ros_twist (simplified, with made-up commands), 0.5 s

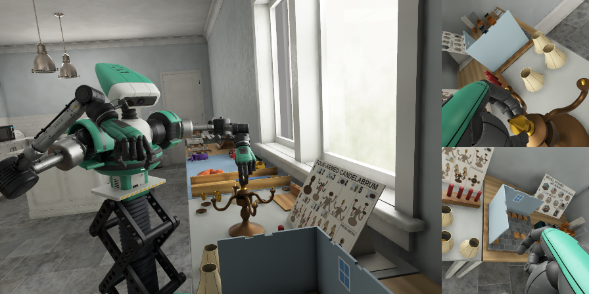R 436 -335 384, -1 0 -100, 98 18 -1, 40, tips 15 9 117, 15 85 118, 6 43 74, -10 40 66, -22 39 59. L 500 135 218, 0 1 -100, -58 82 1, 23, tips 15 -28 124, 23 -66 125, 6 -66 125, -10 -41 57, -22 -41 51. Base. Camera 1044 -832 538, -54 83 -16, 84 54 -8

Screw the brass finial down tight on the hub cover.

right_twist: {linear: {x: 0.000, y: 0.000, z: 0.000}, angular: {x: 0.00, y: 0.00, z: 0.00}}
right_gripper: {position: 0.041}
right_thumb: {thumb_x: 0.000, thumb_y: 0.000, thumb_z: 0.000}
right_index: {index_x: 0.000, index_y: 0.000, index_z: 0.000}
right_middle: {middle_x: 0.000, middle_y: 0.000, middle_z: 0.000}
right_ring: {ring_x: 0.000, ring_y: 0.000, ring_z: 0.000}
right_little: {little_x: 0.000, little_y: 0.000, little_z: 0.000}
left_twist: {linear: {x: 0.002, y: -0.001, z: 0.000}, angular: {x: 0.00, y: -0.01, z: -1.89}}
left_gripper: {position: 0.008}
left_thumb: {thumb_x: 0.000, thumb_y: -0.002, thumb_z: 0.000}
left_index: {index_x: 0.000, index_y: 0.000, index_z: 0.000}
left_middle: {middle_x: 0.000, middle_y: 0.000, middle_z: 0.000}
left_ring: {ring_x: 0.000, ring_y: -0.002, ring_z: -0.002}
left_little: {little_x: -0.001, little_y: -0.002, little_z: -0.001}
cmd_vel: {linear: {x: 0.000, y: 0.000}, angular: {z: 0.000}}
